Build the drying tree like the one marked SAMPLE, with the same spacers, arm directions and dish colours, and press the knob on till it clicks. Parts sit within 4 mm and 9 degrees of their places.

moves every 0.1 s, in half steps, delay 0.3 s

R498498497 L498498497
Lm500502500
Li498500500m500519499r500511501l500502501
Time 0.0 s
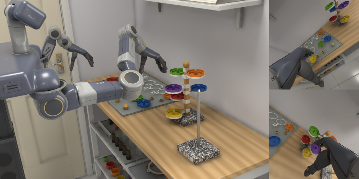C521 R512617613500600500592500540096t515488623i521606624m504606625r487607622l472604602e488601532 L418622669500600500408500460096t515512623i521394624m504394625r487393622l472396602e352634661

Li496500500m500544485r500542494l502524507
Li495500500m501555462r502563467l506554496
Lm502540457r503550448l507560468
Li498500500m502517470l505537455
Ll501511465
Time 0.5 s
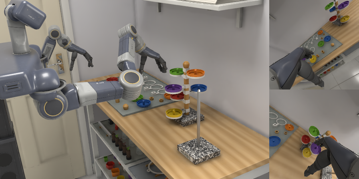C521 R512617613500600500592500540096t515488623i521606624m504606625r487607622l472604602e488601532 L418621669500600500408500460085t515512623i518395624m504429617r487424620l473412608e352634661

Lm500501494l500500486
Lt500499500m500500495r500499495l500499494
R497502483503500501500 Li500501500
R490504461504500502500 Lt500498501
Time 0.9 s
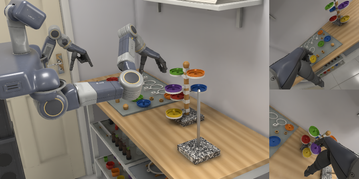C521 R512617613500600500592500540096t515488623i521606624m504606625r487607622l472604602e488601532 L418621669500600500408500460071t515512623i515395624m506457579r490461571l478462564e352634661

R484508432508498505500 Li500502501
R476512409509498506500 L500498496t500497501i500503501
R474516394510498508500 Lt500497501i500504501
R472516390510498508500e509546398 Lt500497501i500504501
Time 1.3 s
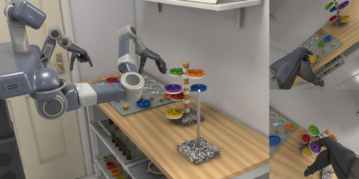C521 R511617608499600502592500540096t515488623i521606624m504606625r487607622l472604602e491605525 L418622669500600500408500460069t515511623i515396624m506457574r490460566l479461560e352634661

R471516389511498507500e504526377 Lt500495501i500505501
R470518387510498508500e495520374 Lt500486503i500514503m500500498r500500498l500500498
R470518387510496508500e480522373 Lt500497500i500504500m500499500r499500500l501500500
R471518389511496510500e466520370 Lt500500499m500500501r500500501
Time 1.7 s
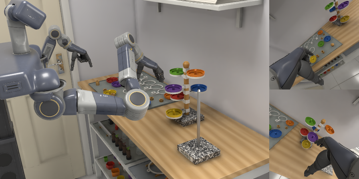C521 R505621586494599510591501542096t515488623i521606624m504606625r487607622l472604602e493615502 L418621669500600500408500460064t515507625i516400625m506457574r490460566l479461560e352634661

R471518389509498511500e454532380 Lt500504498i500497498m500500501r500500501l500500501
R470518387509498511500e439554394 Lt500500499i500501499
R471518389511498510500e424560404 Lt500497500i500504500
R472518390510498508500e409548399 Lt499496500i499504500
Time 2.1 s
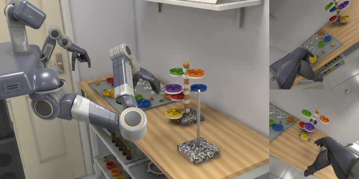C521 R499625563488598518590503544096t515488623i521606624m504606625r487607622l472604602e486621474 L418622669500600500408500460055t515501625i516406626m506456574r490460566l479461560e352635661

R470518391510496508500e397548411 Lt499496500i499505500
R469518390511496510500e389562435 Lt500496500
R469518390512496511500e381554445 Lt500497500i500504500
R468518392515496512500e377544457 Lt500496500i500504500
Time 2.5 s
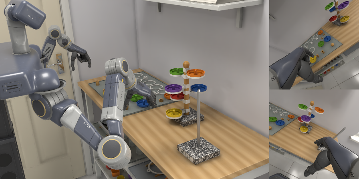C521 R493629539482595525589505545096t515488623i521606624m504606625r487607622l472604602e466633453 L418621669500600500408500460050t515499625i515410625m506456574r490460566l478461560e352635661

R471516405515496512500e397542479 Li500505500
R477514425512496511500e428534498 Lt500497500
R485510453507496507500 Lt500497500
R495504480502498503500
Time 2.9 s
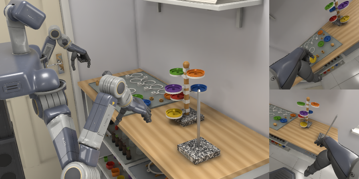C521 R486633516474590535587507548096t515488623i521606624m504606625r487607622l472604602e441644445 L418621669500600500408500460043t515494625i515416625m506456574r490460566l478461560e352635661

Lt500497500
Lt500497500
R497498499 Lt500501500i500502500
Lt501494500i501508500m500500499r500500498l501500499
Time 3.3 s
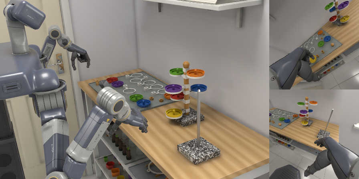C521 R483634508469587539586508550096t515488623i521606624m504606625r487607622l472604602e436647445 L418621669500600500408500460039t515491625i515418625m506456574r490460566l478461560e352634661

Lt500498500i500499500m500501500r500500499l501500500
R496498498 L496498498i500497500m500500501
Lm500500501r500500501
hold
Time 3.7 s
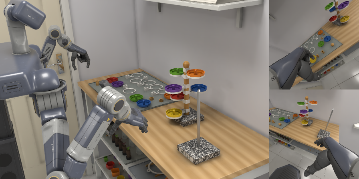C521 R483634508469587538586509550096t515488623i521606624m504606625r487607622l472604602e436647445 L418621669500600500408500460033t515488625i515423625m506456574r490460565l479461559e352634661

hold
hold
L498502501502498499500
L496508505502496499500e489502493
L496514512503492498500e474502488
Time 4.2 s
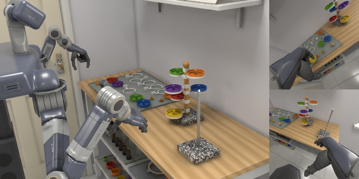C521 R483634508469587538586509550096t515488623i521606624m504606625r487607622l472604602e436647445 L418621668500600500408500460035t515488625i515418625m506457575r490460566l479461560e352634661

L494520518506488499500e465504482
L493528523508486497500e455506474
L491536527510484496500e446508466
L487542529511482495500e440512457
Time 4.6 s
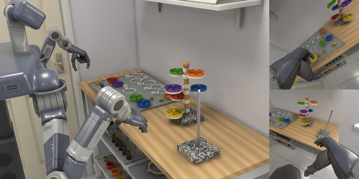C521 R483634508469587538586509550096t515488623i521606624m504606625r487607622l472604602e436647445 L418624671501600503411502455035t515488625i515418625m506457575r490460566l479461560e347635658

L482546528513482494500e440510448
L480548524515484493500e436510439
L480550517515484490500e438512430
L480550510514486489500e442512425
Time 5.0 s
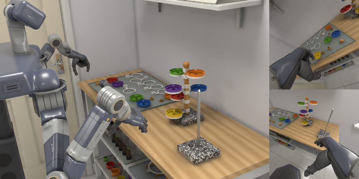C521 R483634508469587538586509550096t515488623i521606624m504606625r487607622l472604602e436647445 L415633678503599511418508444035t515488625i515418625m506457575r490460566l479461560e335637649

L482548502513490487500e448512420
L487542494515494486500e455510417
L492534486514496484500e463508417
L498526478513498483500e471508419
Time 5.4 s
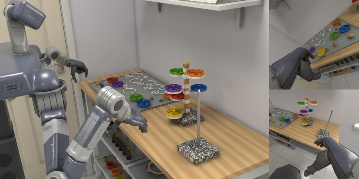C521 R483634508469587538586509550096t515488623i521606624m504606625r487607622l472604602e436647445 L412645681509597522425521438035t515488625i515418625m506457575r490460566l479461560e323639633

L503518475510498482500e477508425
L506512472509500480500e486508429
L509504473509502480500e490506435
L510498475508502483500e495506447
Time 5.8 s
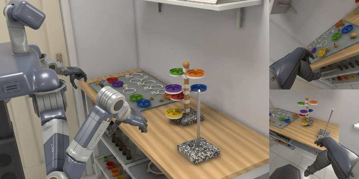C521 R483634508469587538586509550096t515488623i521606624m504606625r487607622l472604602e436647445 L412651677520593531430536438035t515488625i515418625m506457575r490460566l479461560e316641616

L510494478505500485500e498504459
L507494484504500488500e499502468
L504496491503500493500e499500479
L501498494501500497500e499500491
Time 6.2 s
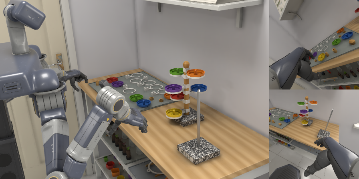C521 R483634508469587538586509550096t515488623i521606624m504606625r487607622l472604602e436647445 L414650672532588536435548441035t515488625i515418625m506457575r490460566l479461560e315642604

Le501500497
hold
hold
hold
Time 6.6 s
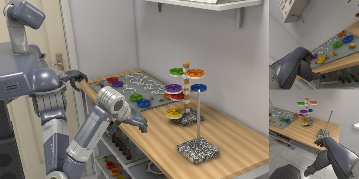C521 R483634508469587538586509550096t515488623i521606624m504606625r487607622l472604602e436647445 L415650671535586538436551442035t515488625i515418625m506457575r490460566l479461560e315642601

hold
hold
L499502503
hold
hold
L500500500
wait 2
L503498501501502497500
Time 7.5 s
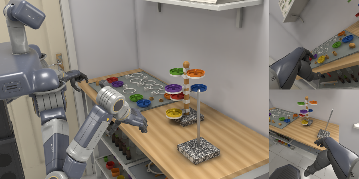C521 R483634508469587538586509550096t515488623i521606624m504606625r487607622l472604602e436647445 L415650671535586537436551442035t515488625i515418625m506457575r490460566l479461560e315643601

L515498498500508493500
L533498496499516487500e501502521
L552496496497522480500e507508534
L564490498496524472500e511508540
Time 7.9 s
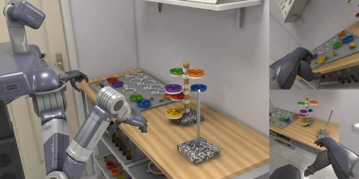C521 R483634508469587538586509550096t515488623i521606624m504606625r487607622l472604602e436647445 L416650671537585537436552443035t515488625i515418625m506457575r490460566l479461560e315642602

L568482500497524464500e512506546
L566478508496520460500e516508552
L561476523497512457500e519508554
L554478537495502458500e524508553
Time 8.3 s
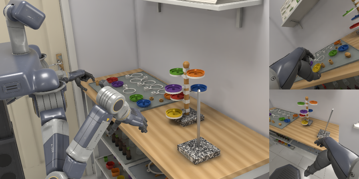C521 R483634508469587538586509550096t515488623i521606624m504606625r487607622l472604602e436647445 L429648670556578528438562452035t515488625i515418625m506457575r490460566l479461560e317644611

L542486549493492462500e527508551
L532496555492486468500e527508547
L521508557490482473500e527508540
L514518560490476480500e527510535
